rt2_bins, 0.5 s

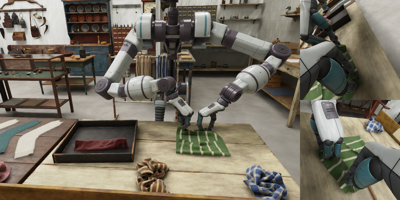R 479 81 860, -17 2 -99, 69 71 -10, 0, tips 19 49 154, 26 61 154, 5 61 155. L 440 208 822, 1 -2 -100, -25 97 -2, 19, tips 21 -35 154, 30 -76 155, 6 -72 155. Base. Camera 1499 11 1402, -93 -11 -36, -11 99 -2

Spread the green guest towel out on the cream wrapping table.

0 128 128 128 128 128 128 255 128 128 128 128 128 128 128 128 128 129 124 128 128 128 128 255 128 121 128 128 135 128 128 135 127 128 128 128
